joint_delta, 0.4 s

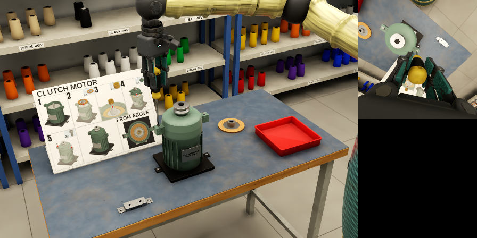R joints 104 18 90 83 102 96 -110, 794 70 355, 0 0 -100, 9 100 0, 31. Torso joints 623. Base. Camera -16 837 882, 59 -63 -52, -74 -67 -3

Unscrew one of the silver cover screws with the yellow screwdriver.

R494502506502494503345469 B500500500
